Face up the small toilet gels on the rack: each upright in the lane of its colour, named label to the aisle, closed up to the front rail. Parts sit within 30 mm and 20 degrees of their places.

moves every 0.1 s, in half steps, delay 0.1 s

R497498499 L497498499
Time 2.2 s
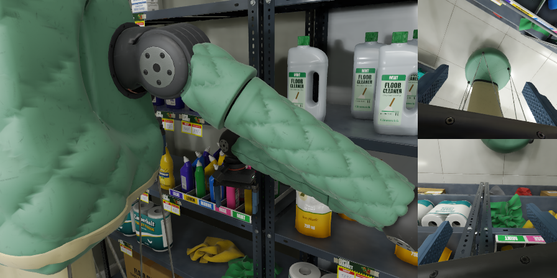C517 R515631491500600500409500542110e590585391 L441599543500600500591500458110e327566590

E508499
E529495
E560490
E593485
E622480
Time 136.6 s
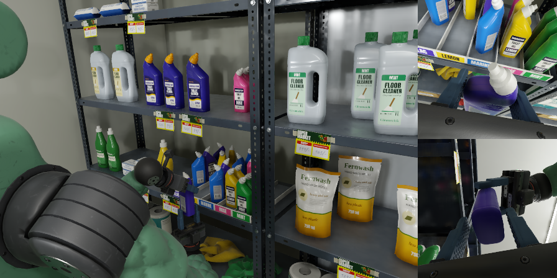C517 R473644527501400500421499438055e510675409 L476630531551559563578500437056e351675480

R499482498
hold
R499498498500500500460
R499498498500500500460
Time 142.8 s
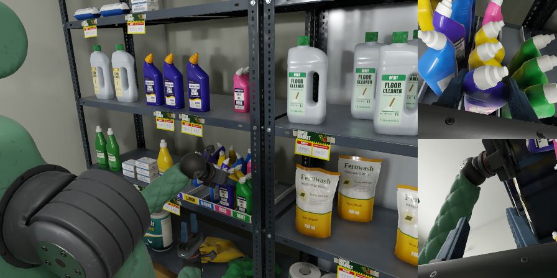C517 R473657527500400500545501589055e459689403 L512634548555557561574500433055e376665488

L497514499498500501514
hold
hold
hold
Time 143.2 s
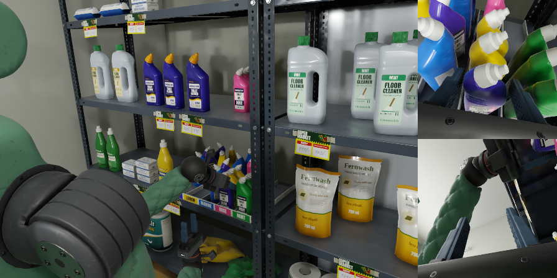C517 R473657527500400500545501589055e459689403 L512637548554558560574500433069e376666487

hold
hold
L490488485498498501500
L479478472
L469474469499496503500
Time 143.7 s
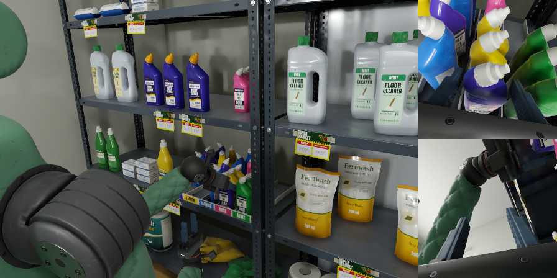C517 R473658527500400500545501589055e459689403 L511637547554559560575500434069e375666487

L457476472499492503500
L444480486496488502500e479506499
L434486502496484502503e472506503
L430490526497482504500e472502507
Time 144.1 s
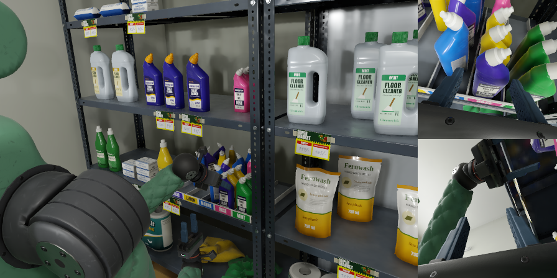C517 R473657527500400500545501589055e459689403 L502633542550561562578500438069e372668486

L430496544497480504500e473500509
L436498564496478502500e479494513
R501498497 L445502577496476502500e487490518
L456506590496476502500
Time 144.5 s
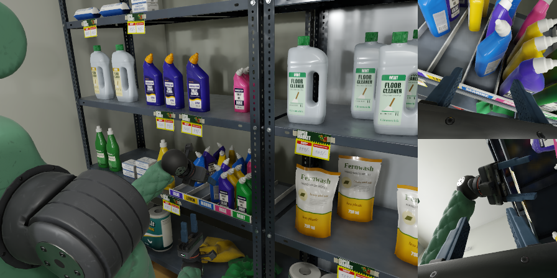C517 R473657527500400500545501589055e459689403 L488632551539563567586500449072e366668487

L466508596496476502500
L472508599498476501500
L478510594498478501500
L483508587498480501500
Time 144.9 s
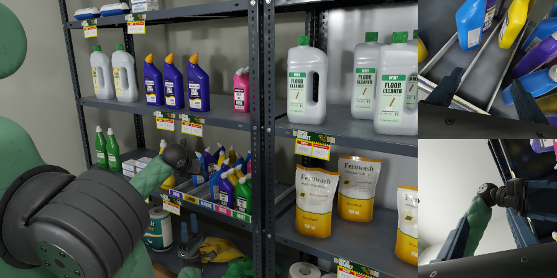C517 R473658527500400500545501589055e459690403 L480634569528565571593500464072e367664492

L490508577498484501500e520470526
L495506561498488501500
L496502540498490501500
L498500519
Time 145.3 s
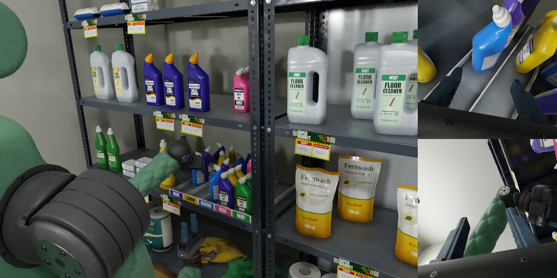C517 R473658527500400500545501589055e459689403 L477637589517567573597500477072e370659496

hold
L501496497
hold
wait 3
L503496496
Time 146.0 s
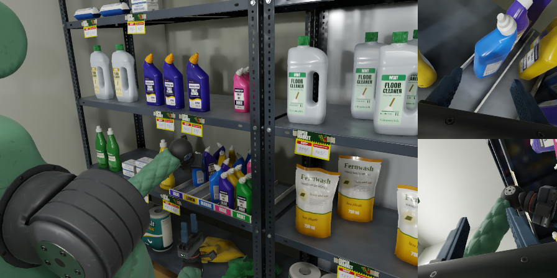C517 R473658527500400500545501589055e459689403 L477637592515567573598500479072e371658497

hold
hold
hold
L503498519504500500500
L507500541508500498500
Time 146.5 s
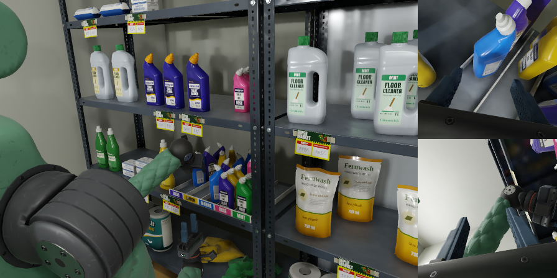C517 R473658527500400500545501589055e459689403 L477637592515567573598500479072e371658497

L511502557510500497500
L516502566510500497500
L515500564511500499500
L512498550511500499500
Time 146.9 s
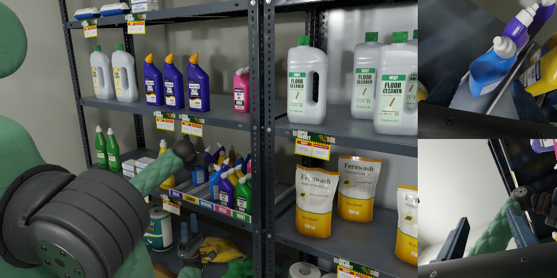C517 R473658527500400500545501589055e459689403 L480638604516562577598500480072e373655500

L508498525e507484514
L504496507
hold
L498498496500500500460
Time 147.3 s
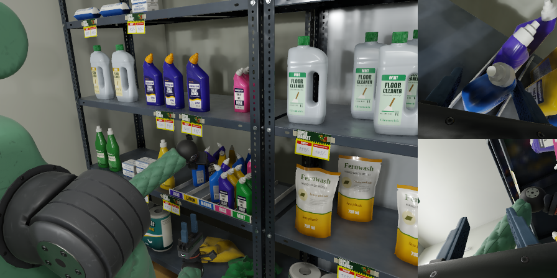C517 R473658527500400500545501589055e459690403 L481639611516559579598501480072e374652503

L501496497500500500460
L501496497500500500460
L501496497500500500490
R499496498500498500500 L498494496500500500490
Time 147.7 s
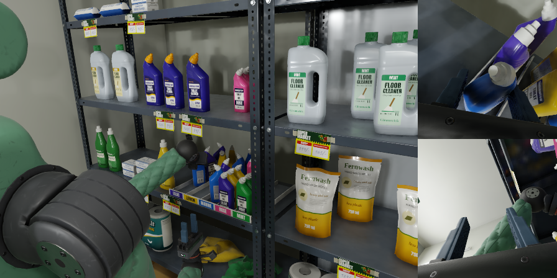C517 R473658527500400500545501589055e459690403 L481639611516559579598500480056e374652503

R499496498500484500500 L491486487500500500490
R501496497502468499500 L482476473
R503496496502448499500 L473466455502500499500
R501498497500434500500 L466460441
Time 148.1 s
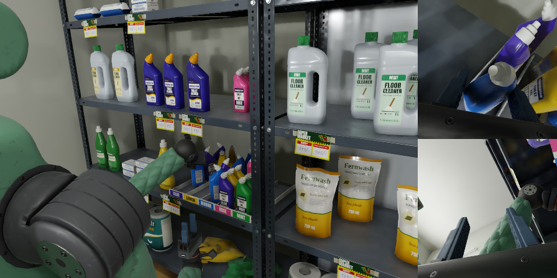C517 R473658527500400500535500594055e461690403 L479637608516559579598500480056e372653502

R501498497500426500500e556490510 L464460424
R501498497500426500500 L467464409
R501498497500440500500 L473474397e476528474
R499498498500458500500 L482482393e479530472
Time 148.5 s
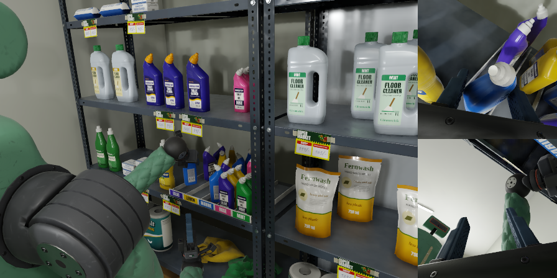C517 R473657527500400500484500599055e472689402 L472630593517558580598500479056e366659498

R499496498500476500500 L488490387e488532468
L496496386e497532463
L503500386
L507500386498500501500
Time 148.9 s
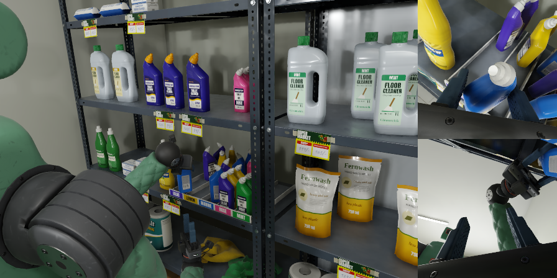C517 R473658527500400500464500593055e476688403 L469628573517558580598500479056e362666491

L512504386
L516504393e516524465
L517504402e516520470
L517504413e517516471
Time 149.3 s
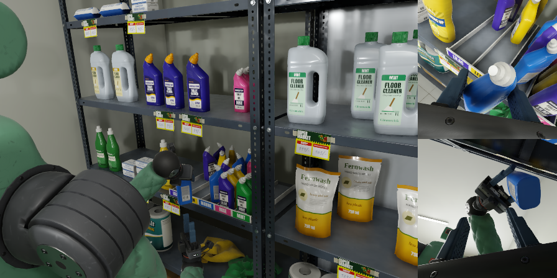C517 R473657527500400500464500593055e476688403 L471629547517559579598500479056e364672482

L515504432
L512500453
L507500474
hold
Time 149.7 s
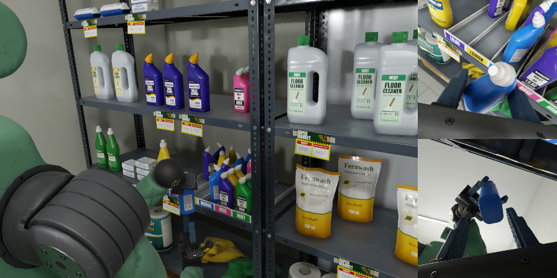C517 R473657527500400500464500593055e476688403 L474630533516559579598500479056e367675477

hold
hold
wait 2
L497496499
hold
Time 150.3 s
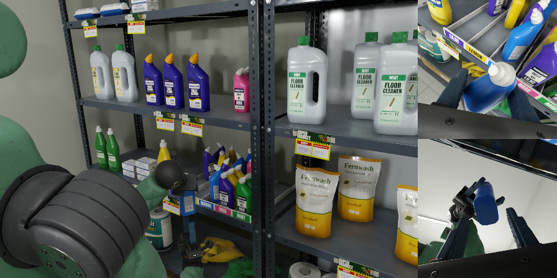C517 R473657527500400500464500593055e476688403 L474630532516559579598500479056e367675477

hold
hold
R500460496500502500500
R499424494502504499500
R497414495502506499500 L498494496
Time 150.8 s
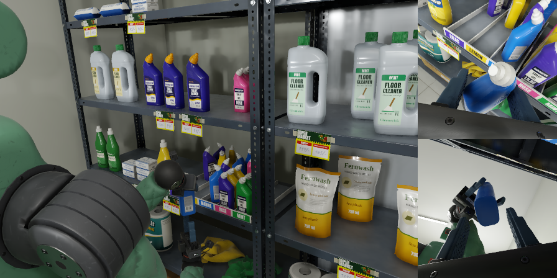C517 R473657527500400500464500593055e476688402 L474630532516559579598500479056e367675477

R498430496500506500500
R499456498
hold
hold
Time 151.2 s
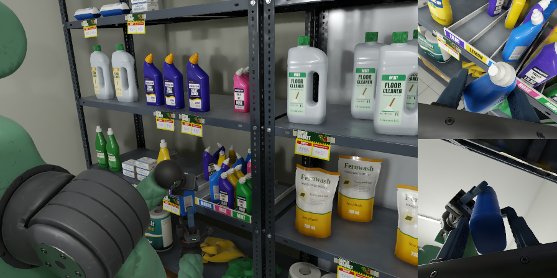C517 R473641526500400500468500595055e476689400 L474630532516559579598500479056e367675477

R500498500500500500460
R499496498500500500460
R499496498500500500460
R499496498500500500461
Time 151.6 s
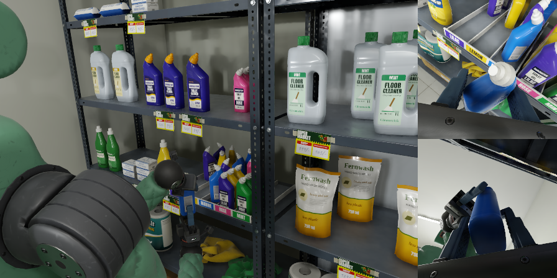C517 R473641527500400500468500595039e476689400 L474630532516559579598500479056e367675477

L497498499500498500522
hold
hold
hold
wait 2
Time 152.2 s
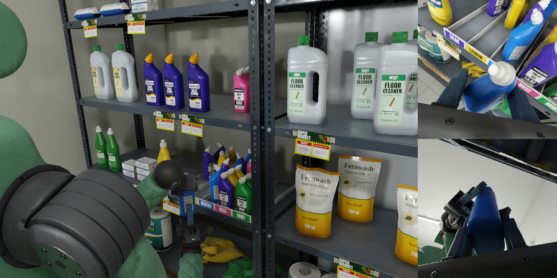C517 R473641527500400500467500595036e476689400 L474630532517559579598500479056e367675477

R498496496
hold
R499496498500496500500e512496510 L501496497500502500500
R499496498500480500500 L501496497502506499500
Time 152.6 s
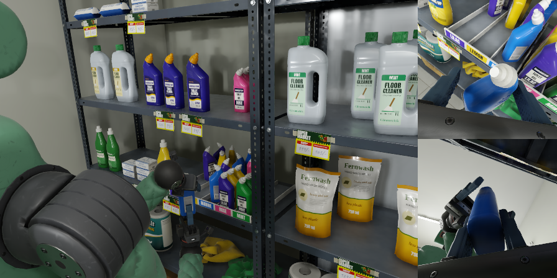C517 R473641527500400500468500595036e476689400 L474630532516559579598501480078e367675477

R499496498501460497500 L501496497505510497500
R499496498501434497500 L501496497507518496500
R499496498500416500500 L505494497507522496500
R499494498500404500500e570476518 L505494497509526495500
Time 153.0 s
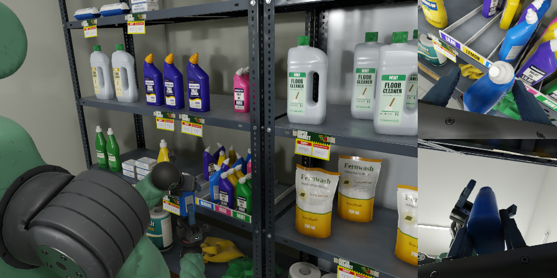C517 R473641527500400500449500586036e483687401 L474630532521557580597500474078e363676477

R499494498500402500500 L505494497509526495500
R500494500499404498500 L503496496509526495500
R499496498499406498500 L503494496509526495500e449492515
R499496498500404500500 L503494496509526495500
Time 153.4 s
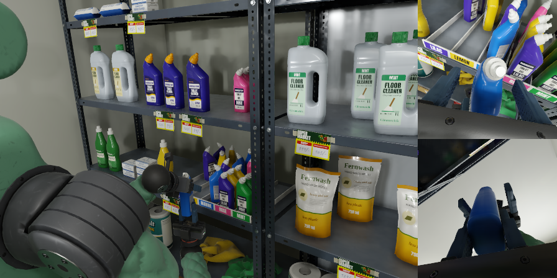C517 R473641527500400500406500533036e497683403 L476629532537551577590500457078e354676479

R498496496500402500500e555464528 L504494496509524495500
R498496496502406499500 L503496496507520496500
R501494497502408499500 L503496496505516497500
R499494498500424500500
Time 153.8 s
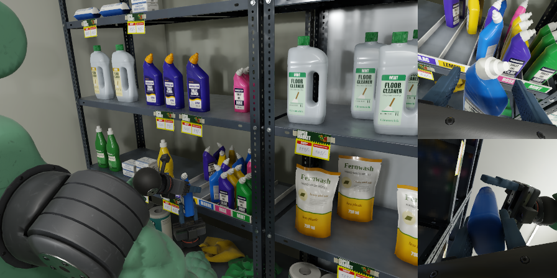C517 R473641527500400500407500463036e509676407 L476629531552545572581500441078e344674481

R499494498500444500500e525478523
R499494498500470500500 L498496496
R499496498
hold
